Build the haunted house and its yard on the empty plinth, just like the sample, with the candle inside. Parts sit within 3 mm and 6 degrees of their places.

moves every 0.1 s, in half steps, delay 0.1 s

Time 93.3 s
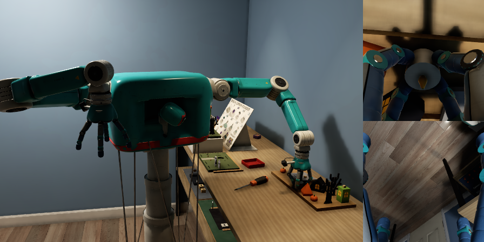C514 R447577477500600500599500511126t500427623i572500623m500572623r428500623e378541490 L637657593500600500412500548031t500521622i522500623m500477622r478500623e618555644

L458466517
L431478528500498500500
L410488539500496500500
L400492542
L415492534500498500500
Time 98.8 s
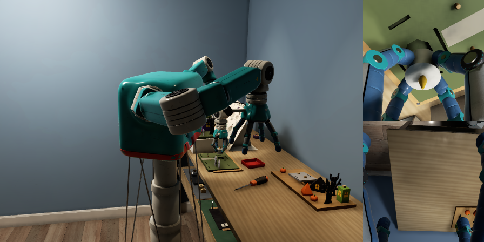C514 R559577482500600500553500585126t500427623i572500623m500572623r428500623e505541436 L559651692499600500410499457031t500521622i522500623m500477622r478500623e533534718

R494496500 L497506503
R496496499 L499506501
R499498499500502500500 L499506501
R499498499
hold
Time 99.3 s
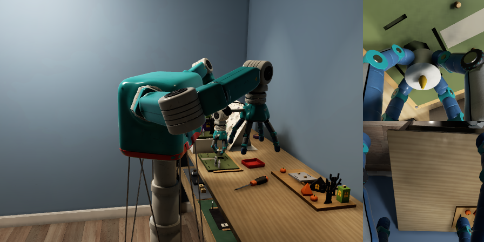C514 R558577481500600500554500584126t500427623i572500623m500572623r428500623e505541436 L558653693500600500410499457031t500521622i522500623m500477622r478500623e532537719

L497498500
hold
L500498500
L506500497500502500500
L513502493
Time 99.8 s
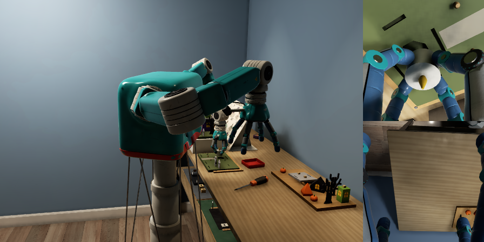C514 R558577481500600500554500584126t500427623i572500623m500572623r428500623e505541436 L558654693500600500410499457031t500521622i522500623m500477622r478500623e532537719

L511502494500502500500
hold
hold
hold
L500502500
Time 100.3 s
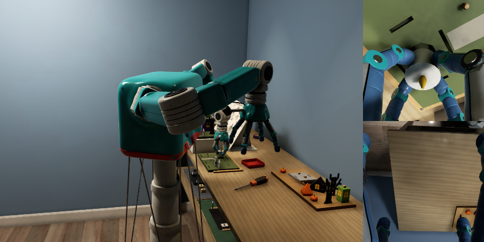C514 R558577481500600500554500584126t500427623i572500623m500572623r428500623e505541436 L560654692499600500409499458031t500521622i522500623m500477622r478500623e532539719

L500506500500502500500
L499510501
L499512501
L497510500
L500508500
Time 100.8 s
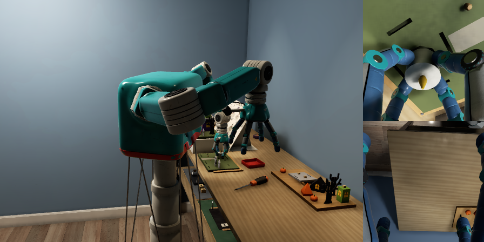C514 R558577481500600500554500584126t500427623i572500623m500572623r428500623e505541436 L560657692499600500409499459031t500521622i522500623m500477622r478500623e532542720

L500510500
L500510500
L499508499
L499506499
hold
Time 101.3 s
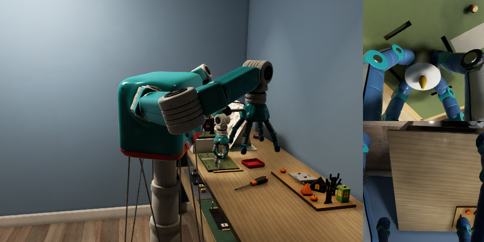C514 R558577481500600500554500584126t500427623i572500623m500572623r428500623e505541436 L560660692499600500409499459031t500521622i522500622m500477622r478500623e531546720

Li486501494m501513495r514501494
Lt500492497i486501494m501513495r514501494
Li486501494m501513495r514501494
Lt500494498i490501496m501510497r511501496
Lt500498499i496500499m500504499r504500499
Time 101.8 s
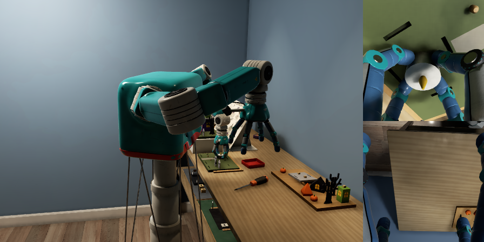C514 R558577481500600500554500584126t500427623i572500623m500572623r428500623e505541436 L560660692500600500409499459031t500521622i522500622m500477622r478500623e531546720

Lt500501500i501500500m500499500r499500500
L499500501t500502500i502500500m500498500r498500500
Lt500503500i503500500m500497500r497500500
Lt500503500i503500500m500497500r497500500
hold
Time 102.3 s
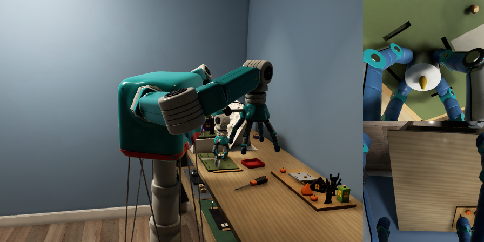C514 R558577481500600500554500584126t500427623i572500623m500572623r428500623e505541436 L560660692500600500409499459036t500524623i525500623m500474623r475500623e531547721

Lt500502500r498500500
L500494500
L500476500
L503456497r501500500
L511446491500502500500t500496499i495500499m500505499r507500498
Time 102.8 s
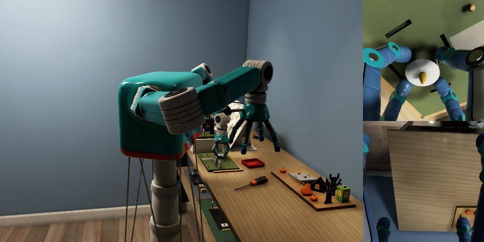C514 R558577481500600500554500584126t500427623i572500623m500572623r428500623e505541436 L560657692499600500409499459040t500526623i526500623m500473623r473500623e531544720

L525450480t500500501i500500501m500501500r501500500
L552466461500504500500t500497500i495500499m500505499r505500499
L576482446500506500500t500502501i502500501m500499501r497500501
L593492434500508500500t500501500
L601494428500508500500
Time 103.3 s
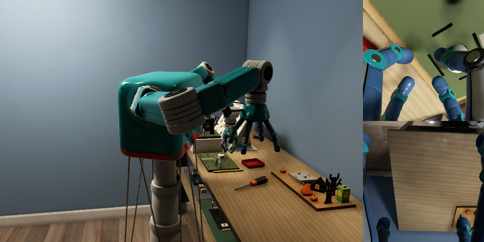C514 R558577481500600500554500584126t500427623i572500623m500572623r428500623e505541436 L574648682500600500407500462036t500525623i524500623m500475623r476500623e534543719

L605492427500508497500
L604492428501508499500
L604494425500508500500
L601494425500508500500
L603492427501508499500
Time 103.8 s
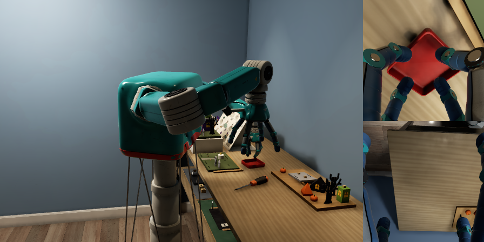C514 R558577481500600500554500584126t500427623i572500623m500572623r428500623e505541436 L602647662500600499405499470039t500526623i526500623m500474623r474500623e549570711

L603492427501508499500
L598492428500508497500
L590494434500508497500e570514417
L570494451500506500500
L546494467500504500500
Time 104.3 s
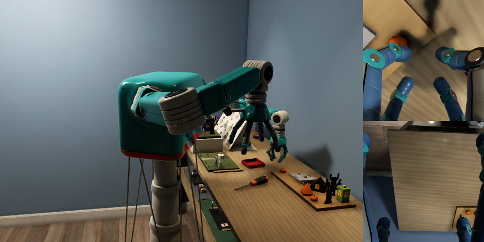C514 R558577481500600500554500584126t500427623i572500623m500572623r428500623e505541436 L628645643500600500403500477039t500526623i526500623m500474623r474500623e570581689

L521496484
hold
hold
L499498501
L500500500
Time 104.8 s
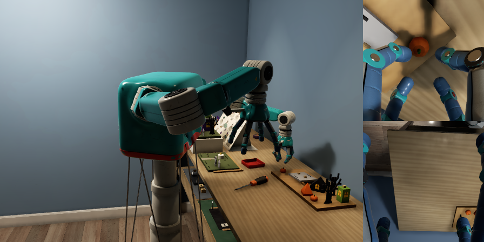C514 R558577481500600500554500584126t500427623i572500623m500572623r428500623e505541436 L633645640500600500402500478039t500526623i526500623m500474623r474500623e575581682

L501510499
L501520496
L503530494500502500500
L503536494
L500536497
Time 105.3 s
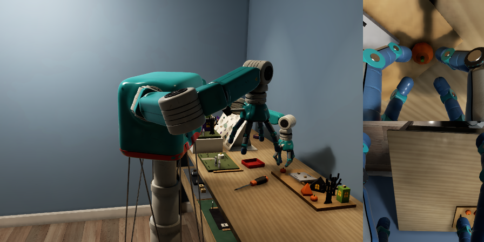C514 R558577481500600500554500584126t500427623i572500623m500572623r428500623e505541436 L634651639500600500402500479039t500526623i526500623m500474623r474500623e575583680

L499532501
L499526501
L499520501
L497510500
hold
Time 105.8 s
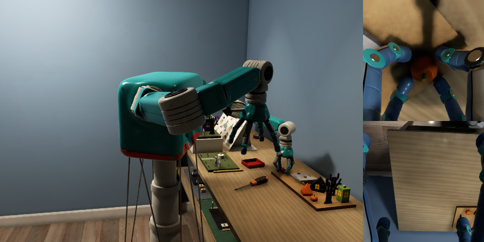C514 R558577481500600500554500584126t500427623i572500623m500572623r428500623e505541436 L634659639500600500402500479039t500526623i526500623m500474623r474500623e575587677

hold
hold
hold
hold
L500496500
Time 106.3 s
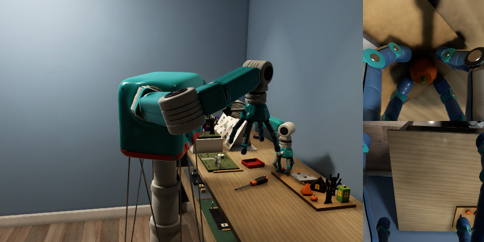C514 R558577481500600500554500584126t500427623i572500623m500572623r428500623e505541436 L634659639500600500402500479039t500526623i526500623m500474623r474500623e575587677

hold
hold
hold
L499498501499498499500
L499498501499496499500t500496500i495500500m500505500r504500500
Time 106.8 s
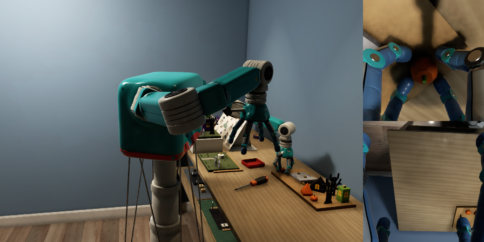C514 R558577481500600500554500584126t500427623i572500623m500572623r428500623e505541436 L634659638500600500402500479039t500526623i526500623m500474623r474500623e575587677

Lt500495500r505500500
Lt500495500i494500500m500505500r505500500
Lt500495500i494500500m500506500r505500500
Lt500495500i494500500m500506500r505500500
L497498500t500495500i494500500m500506500r505500500
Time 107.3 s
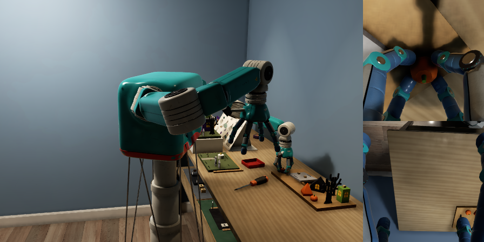C514 R558577481500600500554500584126t500427623i572500623m500572623r428500623e505541436 L634659639500600500403500477027t500520623i520500624m500480624r479500623e574587677

Lt500499500i497500499m500503499r502500499
Lt500497498i495500497m500506497r505500497
L499496501
L494480503r505500498
L486462509m500505498
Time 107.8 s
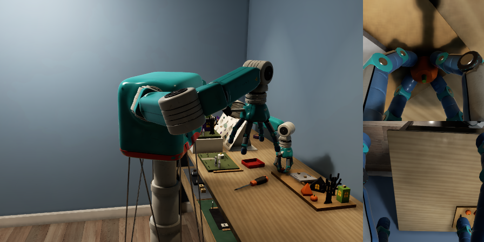C514 R558577481500600500554500584126t500427623i572500623m500572623r428500623e505541436 L634658639500600500403500477024t500519623i518500623m500481624r480500623e574587678

L462464524
L437474539
L413482555500502500500
L399486563e433466591
L392488568
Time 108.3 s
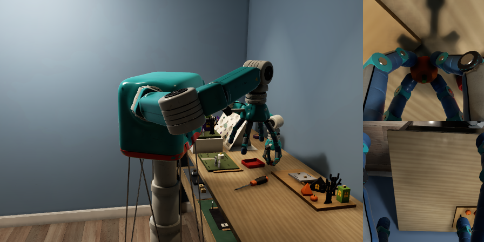C514 R558577481500600500554500584126t500427623i572500623m500572623r428500623e505541436 L618652649501600500402501478024t500519623i518500623m500481623r480500623e566583693

L392486568500502503500
L392486565500504503500
L392488565
L393488566500502500500
L393486569
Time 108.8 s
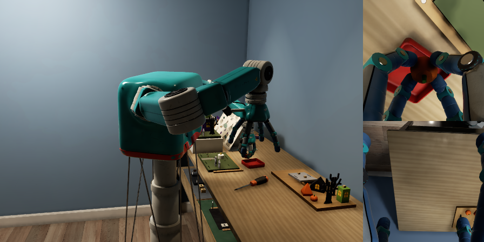C514 R558577481500600500554500584126t500427623i572500623m500572623r428500623e505541436 L589649667501600500402501480024t500519623i518500623m500481623r480500623e546568714

L392488568500502500500
L393490566
L395496567499502501500
L395504567
L400514565500502500500
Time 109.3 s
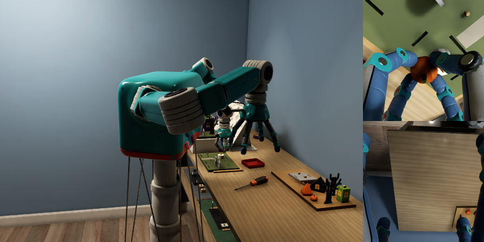C514 R558577481500600500554500584126t500427623i572500623m500572623r428500623e505541436 L560648686501600500402501481024t500519623i518500623m500481623r480500623e533537718

L410520557
L438524537500502500500
L466524520
L485518510
L492508506
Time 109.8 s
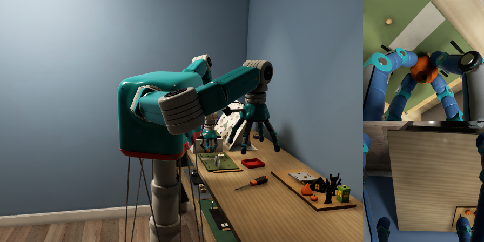C514 R558577481500600500554500584126t500427623i572500623m500572623r428500623e505541436 L543654696501600500402501483024t500519623i518500623m500481623r480500623e532531717

L496502501
L499500501
hold
hold
hold
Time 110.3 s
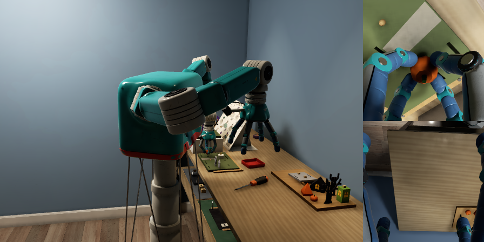C514 R558577481500600500554500584126t500427623i572500623m500572623r428500623e505541436 L542655697501600500402501483024t500519623i518500623m500481623r480500623e531532718

L499502499
L500506497503500500500
L500508497
L499506499
L499506501i496501499
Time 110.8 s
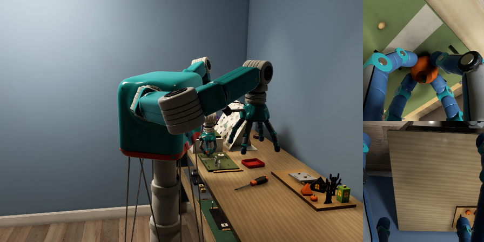C514 R558577481500600500554500584126t500427623i572500623m500572623r428500623e505541436 L542657696501600501402501483024t500519623i518500623m500481623r480500623e531535718

L499510501
L500512500
L499512501
hold
hold
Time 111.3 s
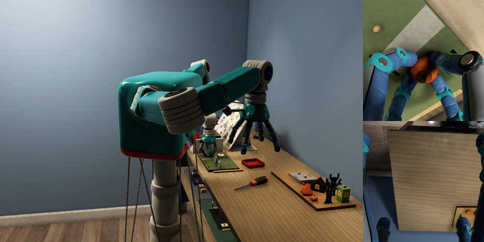C514 R558577481500600500554500584126t500427623i572500623m500572623r428500623e505541436 L543660697501600501402501483024t500519623i518500624m500481623r480500623e529538720

L499500499
hold
Lt500498499i497501499m500504498r503501499
Lt500499500i499500500m500501500r501500500
Lt500501500i501500500m500499500r499500500
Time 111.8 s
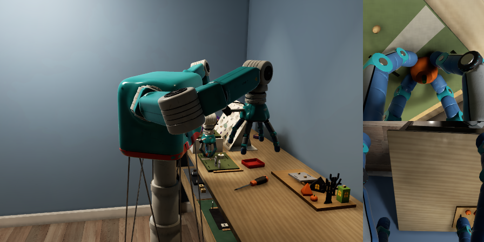C514 R558577481500600500554500584126t500427623i572500623m500572623r428500623e505541436 L543660697501600501402501483024t500519623i518500623m500481623r480500623e529539720

Lt500502500i503500500m500498500r498500500
Lt500504500i504500500m500497500r497500500
Lt500505500i505500500m500496500r496500500
Lt500503500
Li504500500m500497500r498500500
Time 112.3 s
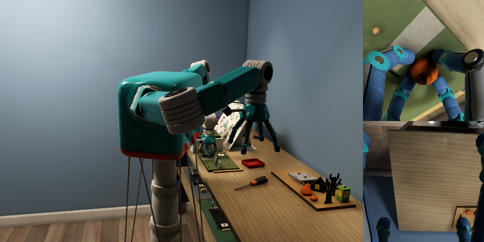C514 R558577481500600500554500584126t500427623i572500623m500572623r428500623e505541436 L542660696501600501402501483033t500524623i522500624m500477624r476500623e529539720

L500492500i502500500
L500470500t500501500
L499448501t500496500i495500499m500505499r505500499
L499440501t500497499i494500498m500506498r505500498
L500442500t500494498i490500496m500511496r510500496
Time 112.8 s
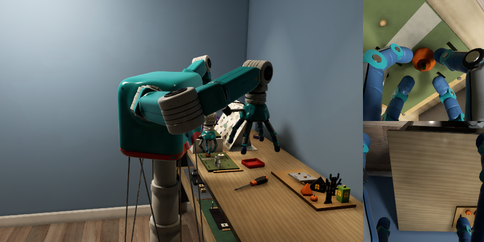C514 R558577481500600500554500584126t500427623i572500623m500572623r428500623e505541436 L542653697501600501402501483032t500523623i523500623m500477623r477500623e531532718

L500464500t500499500i499500500m500501500r501500500
L500486500t500497499i496500499m500504499r504500499
Lt500500501i502500502m500497502r498500502
Lt500499500i498500500m500503500r502500500
Lt500501501i502500501m500498501r498500501
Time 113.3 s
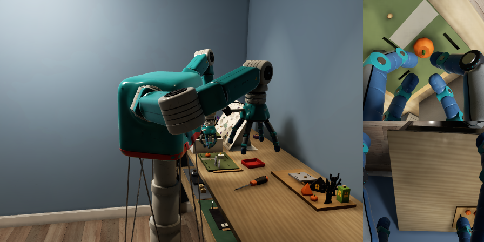C514 R558577481500600500554500584126t500427623i572500623m500572623r428500623e505541436 L542647697501600501402501483024t500519622i518500622m500482622r482500622e534523713

Lm500498501r499500501
Li502500501
L500500500
hold
hold
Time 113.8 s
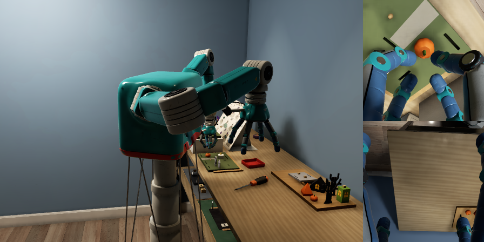C514 R558577481500600500554500584126t500427623i572500623m500572623r428500623e505541436 L543647696501600501402501483026t500520623i520500623m500481623r480500623e534523713

hold
B500500497
B500500488
B499500473
B499500460
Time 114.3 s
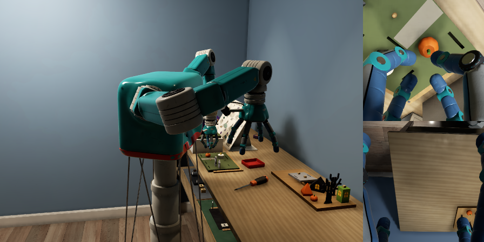C514 R556577480500600500556500583126t500427623i572500623m500572623r428500623e503541436 L545647695501600501401501485026t500520623i520500623m500480623r480500623e536523713

R496498499 B499499449
L501498498 B499498439
L504498498 B499497430
B499496425
B498494424
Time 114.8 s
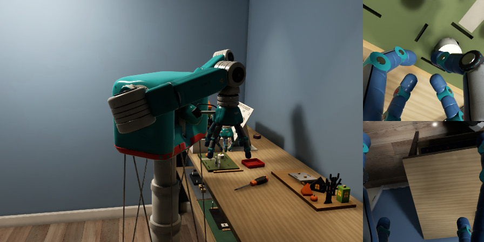C514 R534577469500600500572500570126t500427623i572500623m500572623r428500623e475541437 L568647682501600501400501506026t500520623i520500623m500480623r480500623e560523703

R498498499 B499493425
B499491427
B499490433
B499488441
B499486453
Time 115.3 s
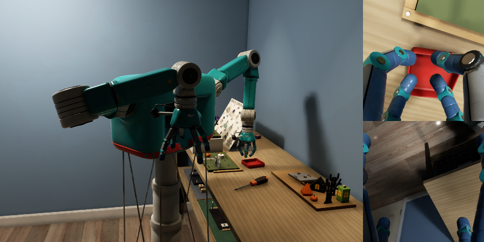C514 R504577462500600500587500549126t500427623i572500623m500572623r428500623e439541446 L592647660501600501405501531026t500520623i520500623m500480623r480500623e590523681

L498498499 B499485468
R502498500 L498498501 B499484481
hold
R504498503 L499498504
R500496502
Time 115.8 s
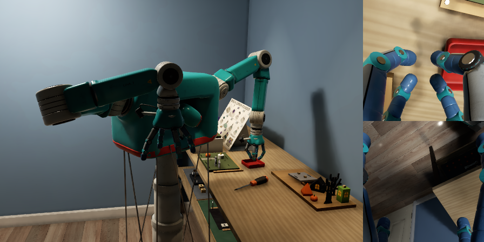C514 R496577461500600500591500542126t500427623i572500623m500572623r428500623e426541452 L599647650501600501408501539026t500520623i520500623m500480623r480500623e601523669

hold
L500498498
hold
R498498502
hold
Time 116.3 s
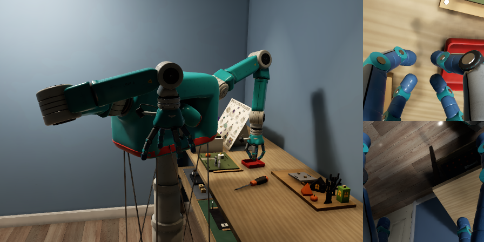C514 R496577461500600500591500542126t500427623i572500623m500572623r428500623e427541452 L599647651501600501408501539026t500520623i520500623m500480623r480500623e601523669

hold
hold
L513494478500512500500 B500500500
L530488451500526500500
L549484422500540500500
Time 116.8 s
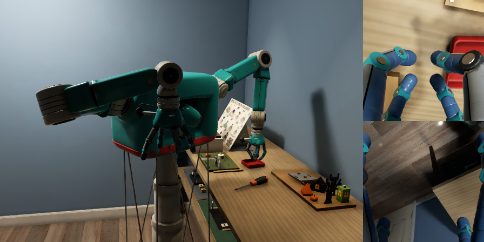C514 R496577461500600500591500542126t500427623i572500623m500572623r428500623e427541452 L602646647501600501410501544026t500520623i520500623m500480623r480500623e602523669

L561480404500550500500
L563476394500556502500
L565476391500560502500
L568476389500560502500
L568476389500560502500
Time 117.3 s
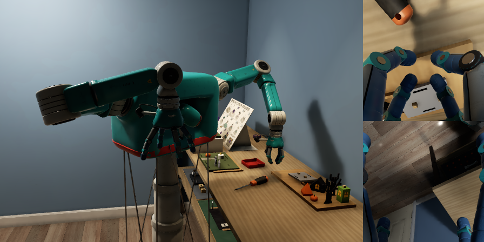C514 R496577462500600500591500542126t500427623i572500623m500572623r428500623e426541452 L618641620501600500442501581026t500520623i520500623m500480623r480500623e603538674

L566474387502560500500
L566476389502560500500
L568476387500560500500
L568474387500560500500
L568474389500560500500
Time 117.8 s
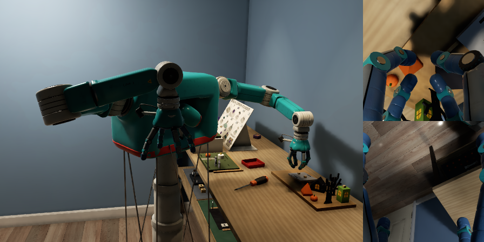C514 R496577461500600500591500542126t500427623i572500623m500572623r428500623e426541452 L636634589500600500494500600026t500520623i520500623m500480623r480500623e613568660

L567474391500558500500
L567474393500556498500
L561474400498554498500
L547480422498542500500
L533486450500528500500
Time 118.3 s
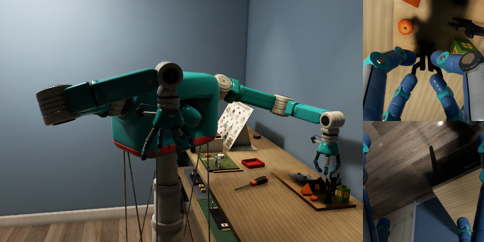C514 R496577461500600500591500542126t500427623i572500623m500572623r428500623e426541452 L654628560499600500545500589026t500520623i520500623m500480623r480500623e621574628

L517490475500516498500
hold
hold
hold
L494510507498500500500
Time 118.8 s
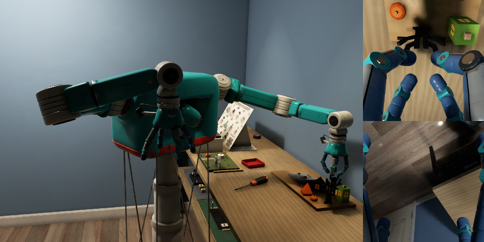C514 R496577461500600500591500542126t500427623i572500623m500572623r428500623e426541452 L657627555500600501554499584026t500520623i520500623m500480623r480500623e621573619

L491522513498502500500
L494536511
L497546505
L498544502
L498530500
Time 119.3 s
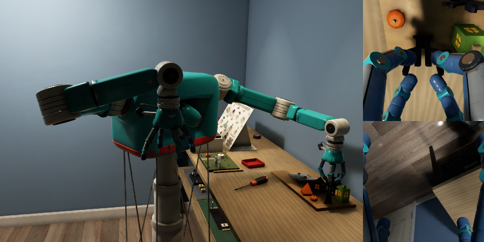C514 R496577461500600500591500542126t500427623i572500623m500572623r428500623e426541452 L656636557500600500555500584026t500520623i520500623m500480623r480500623e620576620

L500522502
L500518502
L498510502
hold
hold
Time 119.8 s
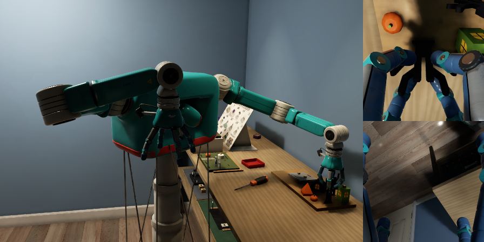C514 R496577461500600500591500542126t500427623i572500623m500572623r428500623e426541452 L656642557500600500555500584026t500520623i520500623m500480623r480500623e619579619

L500496502
hold
hold
hold
hold
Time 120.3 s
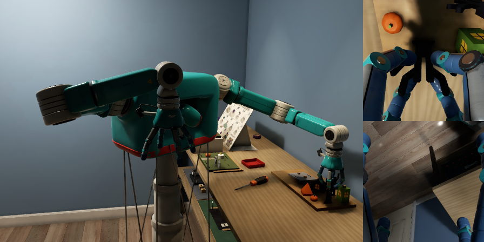C514 R496577461500600500591500542126t500427623i572500623m500572623r428500623e426541452 L656642557500600500555500584026t500520623i520500623m500480623r480500623e619579620

hold
Lt500496500i495500500m500505500r505500500
hold
Lt500496500i495500500m500506500r505500500
L498496502t500496500i494500500m500506500r505500500
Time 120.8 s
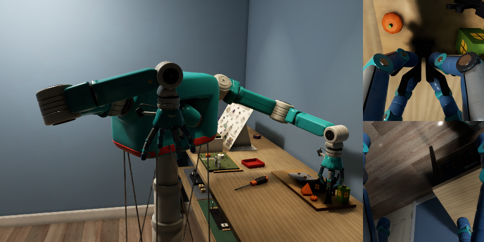C514 R496577461500600500591500542126t500427623i572500623m500572623r428500623e426541452 L656642557500600500554500584020t500517623i516500623m500484623r484500623e619579620

Lt500496500i494500500m500506500r505500500
Lt500496501i494500500m500506500r505500500
Lt500496500i494500499m500506499r506500499
Lt500495500i499500499m500502499r506500499
Lm500501499r501500500
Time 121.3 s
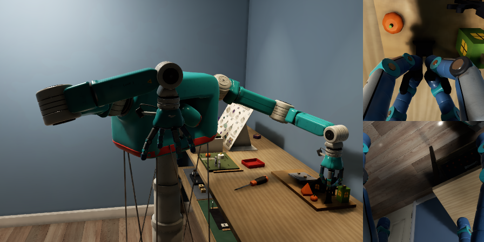C514 R496577461500600500591500542126t500427623i572500623m500572623r428500623e426541452 L656642557500600500554500584008t500512624i511500624m500490624r490500624e619579620

Lt500496498i492500496m500508496r506500497
Lt500493495i486500493m500514493r511500493
Lt500490493i482500490m500518490r516500490
L500486502i484500491m500516491r515500491
L498464502t500491495r514500492
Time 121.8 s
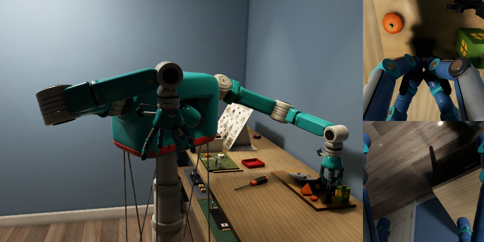C514 R496577461500600500591500542126t500427623i572500623m500572623r428500623e426541452 L656641557500600500555500584004t500509622i509500623m500492623r492500623e619579620

L490448510500492500500i485500492
L477444524500480500500e508474540
L463448541500466500500e506474560
L450454555500454500500
L440462563500446500500
